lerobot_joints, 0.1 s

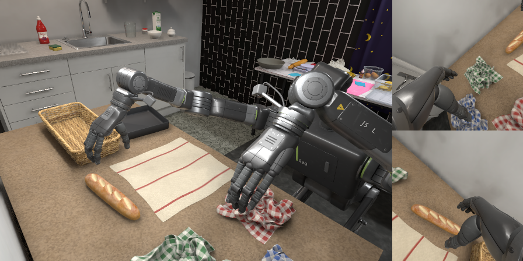R joints 125 32 -67 41 76 -83 -3, 752 -334 163, 0 0 -100, 98 18 0, 89, tips 15 -5 124, 21 98 126, 4 100 125, -12 100 122, -28 100 105. L joints 142 21 -80 79 83 -97 57, 601 68 241, 0 0 -100, -100 0 0, 96, tips 15 12 123, 21 -106 124, 4 -106 125, -13 -107 122, -28 -104 102. Torso joints 83. Base. Camera 949 300 603, -55 -67 -50, -79 62 4
{"right_j1.pos": 125.0, "right_j2.pos": 32.0, "right_j3.pos": -67.1, "right_j4.pos": 40.9, "right_j5.pos": 76.1, "right_j6.pos": -82.6, "right_j7.pos": -3.0, "right_grip.pos": 93, "right_thumb_x.pos": 15.2, "right_thumb_y.pos": -5.3, "right_thumb_z.pos": 124.3, "right_index_x.pos": 21.0, "right_index_y.pos": 98.2, "right_index_z.pos": 125.5, "right_middle_x.pos": 4.0, "right_middle_y.pos": 100.1, "right_middle_z.pos": 125.3, "right_ring_x.pos": -12.5, "right_ring_y.pos": 99.9, "right_ring_z.pos": 121.6, "right_little_x.pos": -28.2, "right_little_y.pos": 100.2, "right_little_z.pos": 104.6, "left_j1.pos": 141.7, "left_j2.pos": 21.3, "left_j3.pos": -79.6, "left_j4.pos": 79.0, "left_j5.pos": 83.5, "left_j6.pos": -97.4, "left_j7.pos": 56.8, "left_grip.pos": 100, "left_thumb_x.pos": 15.1, "left_thumb_y.pos": 12.0, "left_thumb_z.pos": 123.1, "left_index_x.pos": 21.1, "left_index_y.pos": -105.7, "left_index_z.pos": 124.2, "left_middle_x.pos": 4.0, "left_middle_y.pos": -106.2, "left_middle_z.pos": 125.3, "left_ring_x.pos": -12.5, "left_ring_y.pos": -106.9, "left_ring_z.pos": 121.5, "left_little_x.pos": -28.1, "left_little_y.pos": -104.4, "left_little_z.pos": 102.2, "t1.pos": 82.6, "forward.pos": 0.0, "left.pos": 0.0, "turn_left.pos": 0.0}

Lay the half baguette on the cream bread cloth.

{"right_j1.pos": 122.1, "right_j2.pos": 31.6, "right_j3.pos": -66.7, "right_j4.pos": 41.1, "right_j5.pos": 75.7, "right_j6.pos": -80.0, "right_j7.pos": -3.2, "right_grip.pos": 88, "right_thumb_x.pos": 15.2, "right_thumb_y.pos": -3.3, "right_thumb_z.pos": 124.3, "right_index_x.pos": 21.0, "right_index_y.pos": 97.1, "right_index_z.pos": 126.2, "right_middle_x.pos": 4.0, "right_middle_y.pos": 98.1, "right_middle_z.pos": 125.3, "right_ring_x.pos": -12.5, "right_ring_y.pos": 98.9, "right_ring_z.pos": 121.6, "right_little_x.pos": -28.2, "right_little_y.pos": 99.3, "right_little_z.pos": 104.6, "left_j1.pos": 141.7, "left_j2.pos": 21.3, "left_j3.pos": -79.6, "left_j4.pos": 79.0, "left_j5.pos": 83.5, "left_j6.pos": -97.4, "left_j7.pos": 56.8, "left_grip.pos": 100, "left_thumb_x.pos": 15.1, "left_thumb_y.pos": 12.0, "left_thumb_z.pos": 123.1, "left_index_x.pos": 21.1, "left_index_y.pos": -105.7, "left_index_z.pos": 124.2, "left_middle_x.pos": 4.0, "left_middle_y.pos": -106.2, "left_middle_z.pos": 125.3, "left_ring_x.pos": -12.5, "left_ring_y.pos": -106.9, "left_ring_z.pos": 121.5, "left_little_x.pos": -28.1, "left_little_y.pos": -104.4, "left_little_z.pos": 102.2, "t1.pos": 82.5, "forward.pos": 0.0, "left.pos": 0.0, "turn_left.pos": 0.0}
